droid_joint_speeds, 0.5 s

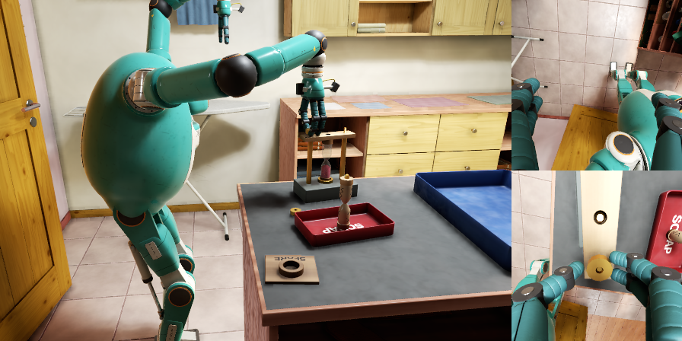R joints 91 76 -62 98 101 -100 122, 469 -304 1071, 1 -1 -100, 19 -98 1, 30, tips 0 -24 146, 12 23 146, -12 24 146. L joints 17 138 25 96 -36 107 -62, 289 331 1297, 0 0 -100, 0 -100 0, 126, tips 0 75 145, 12 -74 147, -12 -74 147. Torso joints 476. Base. Camera 127 -1403 1355, 15 93 -34, 99 -16 -1

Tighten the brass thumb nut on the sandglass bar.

[-0.08, -0.02, 0.10, 0.00, -0.03, -0.05, -2.15, 0.74, 0.000, -0.003, 0.000, 0.000, 0.002, 0.000, 0.000, 0.003, 0.000, -0.01, 0.00, 0.00, 0.00, 0.00, 0.00, 0.00, 0.00, 0.000, 0.000, 0.000, 0.000, 0.000, 0.000, 0.000, 0.000, 0.000, 0.001, 0.000, 0.000, 0.000]
